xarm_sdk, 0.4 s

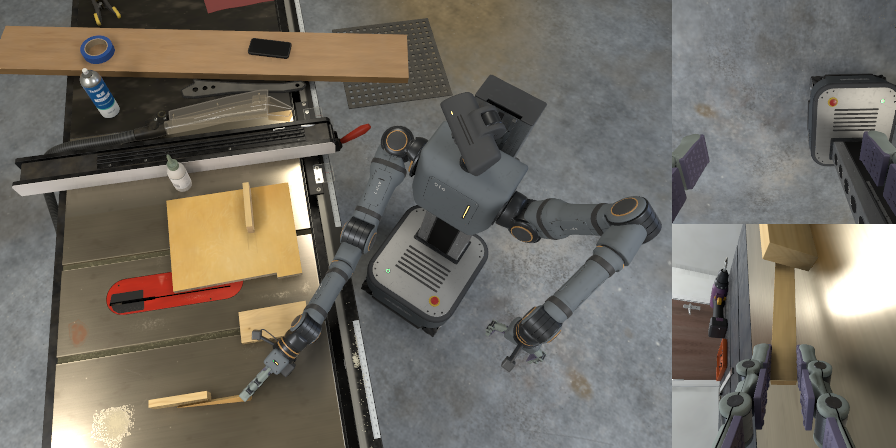R 882 -154 42, 92 -16 -34, -37 -18 -91, 18. L 402 338 129, 0 0 -100, 0 -100 0, 106. Camera 885 128 1460, -34 -24 -91, -58 81 0
right.set_servo_cartesian([882.1, -154.0, 41.8, -110.8, -13.4, -95.1])
right.set_gripper_position(147)
left.set_servo_cartesian([401.6, 338.5, 128.6, 180.0, 0.1, 0.0])
left.set_gripper_position(850)

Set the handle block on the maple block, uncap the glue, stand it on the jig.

right.set_servo_cartesian([863.3, -151.6, 45.8, -114.0, -15.2, -101.4])
right.set_gripper_position(79)
left.set_servo_cartesian([401.6, 338.3, 128.5, 180.0, 0.1, 0.0])
